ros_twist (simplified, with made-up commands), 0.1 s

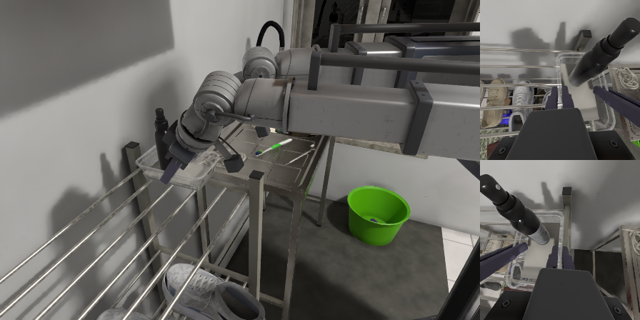R 674 -305 1019, 56 -20 -81, -55 -82 -18, 7. L 728 -232 1019, 39 -44 -81, -55 -82 18, 8. Camera 690 312 1387, -16 -83 -54, -98 20 -1

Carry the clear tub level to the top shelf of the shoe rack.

right_twist: {linear: {x: 0.095, y: 0.170, z: 0.010}, angular: {x: 0.00, y: 0.00, z: -0.04}}
right_gripper: {position: 0.005}
left_twist: {linear: {x: 0.098, y: 0.168, z: 0.001}, angular: {x: -0.01, y: 0.00, z: -0.05}}
left_gripper: {position: 0.008}
